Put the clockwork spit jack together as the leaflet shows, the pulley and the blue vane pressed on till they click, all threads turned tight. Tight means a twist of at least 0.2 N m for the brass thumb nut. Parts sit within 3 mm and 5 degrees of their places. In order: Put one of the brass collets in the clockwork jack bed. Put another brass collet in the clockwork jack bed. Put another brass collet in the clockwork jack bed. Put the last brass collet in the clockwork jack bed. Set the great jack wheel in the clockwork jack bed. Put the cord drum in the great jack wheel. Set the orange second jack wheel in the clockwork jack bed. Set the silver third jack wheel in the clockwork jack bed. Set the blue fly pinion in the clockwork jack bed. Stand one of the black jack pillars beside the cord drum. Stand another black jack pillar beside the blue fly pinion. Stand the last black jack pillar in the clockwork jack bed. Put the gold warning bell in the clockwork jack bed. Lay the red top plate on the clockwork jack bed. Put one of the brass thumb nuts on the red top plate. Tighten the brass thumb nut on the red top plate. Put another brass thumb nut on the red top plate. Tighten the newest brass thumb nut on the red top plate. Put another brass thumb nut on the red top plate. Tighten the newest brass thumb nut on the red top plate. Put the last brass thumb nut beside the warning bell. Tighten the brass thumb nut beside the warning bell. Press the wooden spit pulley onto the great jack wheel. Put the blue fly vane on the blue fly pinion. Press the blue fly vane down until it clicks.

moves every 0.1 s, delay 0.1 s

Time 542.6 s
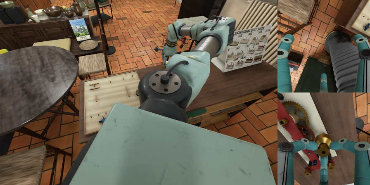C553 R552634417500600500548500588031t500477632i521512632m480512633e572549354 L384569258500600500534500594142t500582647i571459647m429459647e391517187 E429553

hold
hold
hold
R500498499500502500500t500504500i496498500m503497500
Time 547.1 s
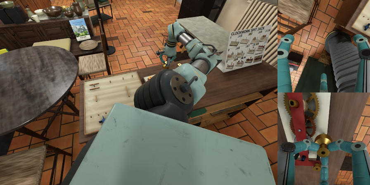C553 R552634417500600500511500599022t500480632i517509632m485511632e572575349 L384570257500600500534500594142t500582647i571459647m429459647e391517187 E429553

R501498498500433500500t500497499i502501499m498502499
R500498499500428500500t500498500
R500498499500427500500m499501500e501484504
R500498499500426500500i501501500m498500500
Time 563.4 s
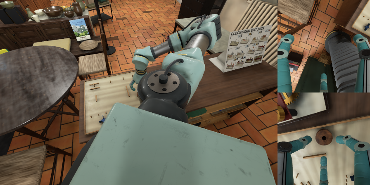C553 R503644367500600500458500409066t500459647i535520646m465521647e564550360 L385569258500600500534500594142t500582647i571459647m429459647e391517188 E429553

hold
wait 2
R501498498
hold
hold
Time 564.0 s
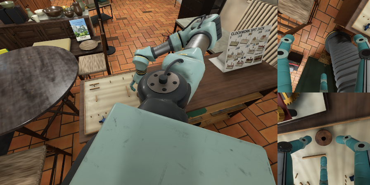C553 R504644367500600500459500409066t500459647i535520646m465521647e564550360 L385569258500600500534500594142t500582647i571459647m429459647e391517188 E429553

R500499498
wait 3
R501504499500511501500t500496500i504502500m497502500
R501511500500522501500e497509502 Le500500502
R501515500500527500500i503502500
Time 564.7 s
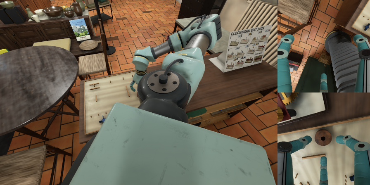C553 R503645366500600500456500410067t500458647i536521646m464521647e564550360 L385569258500600500534500594142t500582647i571459647m429459647e391517188 E429553

R500516500500524500500m498501500
R500515499500515500500
R500514499
R500513499
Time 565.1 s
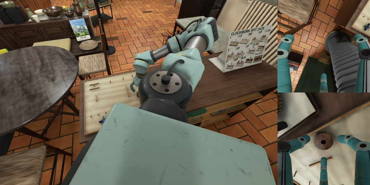C553 R503651367500600500433500426073t500455647i539522646m461522647e562553361 L385569258500600500534500594142t500582647i571459647m429459647e391517188 E429553

R501512499
R501511499
R501510499e488499507
Re490496506
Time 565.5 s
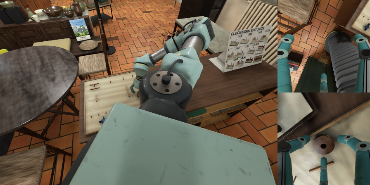C553 R503656367500600500431500427073t500455647i539522646m461523647e560554363 L385569258500600500534500594142t500582647i571459647m429459647e391517188 E429553

R500504498500500500500
hold
R501503499
hold
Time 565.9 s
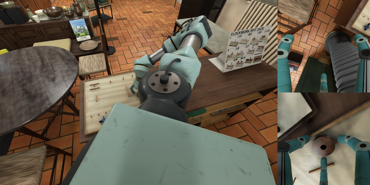C553 R503657367501600501431501428074t500455646i539522646m461523647e557553365 L385570258500600500534500594142t500582647i571459647m429459647e391517188 E429553

hold
R501500499
R501497499498498501500
R501497499498486501500
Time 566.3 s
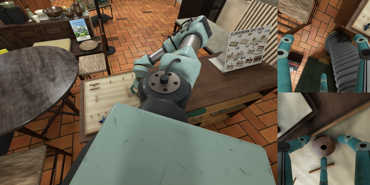C553 R503657367501600501431501427073t500455646i539522646m461523647e557553365 L385570258500600500534500594142t500582647i571459647m429459647e391517188 E429553

R501497499499471501500t500499501
R500498498500461501500
R500499498500459501500
R500501498500471500500
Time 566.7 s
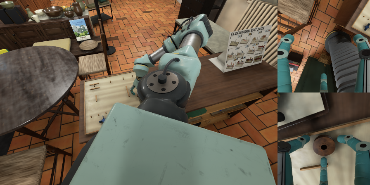C553 R503656367500600500458500409074t500455647i539522646m461523647e557552364 L385570258500600500534500594142t500582647i571459647m429459647e391517188 E429553

R500503499
R500503499t500501499
hold
R501500499
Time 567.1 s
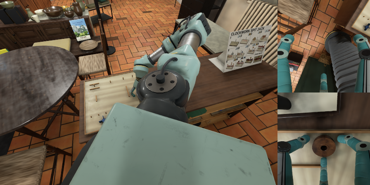C553 R503658367500600500476500403074t500455647i539522646m461523647e556551365 L385570258500600500534500594142t500582647i571459647m429459647e391517187 E429553

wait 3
Rt500504500i497498500m504498500
Rt500505500i496498500
Rt500505500
Rt500505500i496498500m504497500
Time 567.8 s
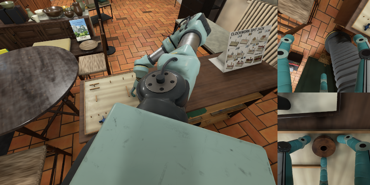C553 R503658367500600500476500403069t500458646i537521646m462522646e556551365 L385570258500600500534500594142t500582647i571459647m429459647e391517188 E429553

Rt500505500i496498500m504497500
Rt500505500i496498500m504497500
Rt500505500i496498500m504498500
Rt500505500i496498500m504498500
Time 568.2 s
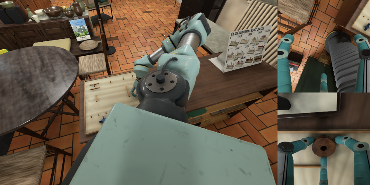C553 R503658367500600500476500403060t500464646i533519646m466519647e556551365 L385570258500600500534500594142t500582647i571459647m429459647e391517188 E429553

Rt500505500i496498500m504498500
Rt500505500i496498500m504498500
Rt500505500i496497500m504498500
Rt500501500i499499500m501499500
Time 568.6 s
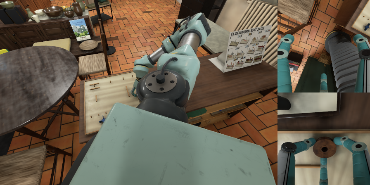C553 R503658367500600500476500403051t500470647i530518646m469518647e556551365 L385570258500600500534500594142t500582647i571459647m429459647e391517188 E429553

Rt500507497i491494497m510494497
Rt500513495i482489493m518490493
Rt500517493i477487490m523487490
hold
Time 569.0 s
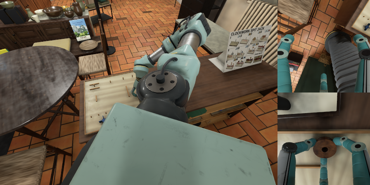C553 R504658367500600500476500403047t500472646i529516646m471517646e556551365 L385570258500600500534500594142t500582647i571459647m429459647e391517188 E429553

Rm521488492
Ri479488491
hold
R500496499
R500492499
R501482499e512499493
R501471498
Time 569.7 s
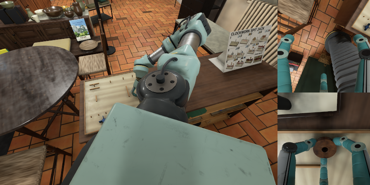C553 R503657367500600500476500403046t500472646i528516646m471517646e556551365 L385570258500600500534500594142t500582647i571459647m429459647e391517187 E429553

R498460498
R495454498
R490449499
R486448499
